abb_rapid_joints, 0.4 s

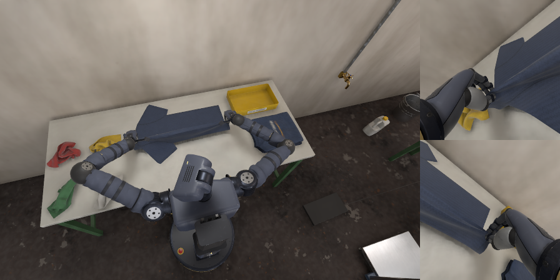R joints 80 67 -83 110 -127 59 -128, 581 -308 930, 11 0 -99, 99 1 11, 0, tips 14 43 123, 16 58 126, 3 56 125, -12 51 122, -27 53 109. L joints -43 132 21 113 51 -32 88, 570 304 930, 12 0 -99, -99 -2 -12, 1, tips 17 -42 122, 22 -58 125, 4 -58 125, -13 -54 122, -27 -55 110. Torso joints 639. Base. Camera -212 84 2170, 47 -17 -87, -26 -96 5
T_ROB_R: MoveAbsJ [80.4,67.3,-83.5,110.3,-127.1,58.5,-128.1], vmax, fine, tool0;
T_ROB_R: g_MoveTo 0.0;
T_ROB_R: Set_thumb [14.0,43.2,122.7];
T_ROB_R: Set_index [15.6,58.4,125.9];
T_ROB_R: Set_middle [3.0,55.8,124.7];
T_ROB_R: Set_ring [-12.2,50.5,122.0];
T_ROB_R: Set_little [-27.3,52.6,109.1];
T_ROB_L: MoveAbsJ [-43.0,132.1,21.1,113.4,50.5,-31.8,87.6], vmax, fine, tool0;
T_ROB_L: g_MoveTo 1.0;
T_ROB_L: Set_thumb [16.7,-42.2,122.3];
T_ROB_L: Set_index [22.1,-58.0,125.1];
T_ROB_L: Set_middle [4.3,-58.5,124.8];
T_ROB_L: Set_ring [-12.6,-54.0,121.9];
T_ROB_L: Set_little [-27.3,-55.2,109.6];
Set_torso [639.5];
Set_base [0.0,0.0,0.0];

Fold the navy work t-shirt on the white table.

T_ROB_R: MoveAbsJ [81.2,65.2,-82.8,107.0,-126.3,58.3,-129.7], vmax, fine, tool0;
T_ROB_R: Set_thumb [19.1,71.8,107.3];
T_ROB_R: Set_index [19.6,36.9,117.2];
T_ROB_R: Set_middle [4.2,47.9,120.7];
T_ROB_R: Set_ring [-12.2,51.3,122.0];
T_ROB_R: Set_little [-27.2,52.6,109.1];
T_ROB_L: MoveAbsJ [-43.6,134.1,21.6,110.1,53.0,-30.0,86.3], vmax, fine, tool0;
T_ROB_L: g_MoveTo 0.0;
T_ROB_L: Set_thumb [19.5,-69.3,108.0];
T_ROB_L: Set_index [20.1,-40.4,117.7];
T_ROB_L: Set_middle [4.5,-48.5,120.6];
T_ROB_L: Set_ring [-12.5,-53.2,121.6];
T_ROB_L: Set_little [-27.5,-55.5,109.6];
Set_base [0.1,0.0,0.0];
